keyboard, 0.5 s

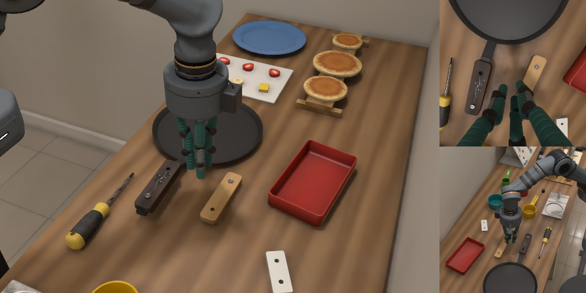R -31 559 599, 1 100 0, 79 -1 62, 20. Camera 647, 1 65 76, 100 -1 0

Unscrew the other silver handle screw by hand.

> a57 s25 e59
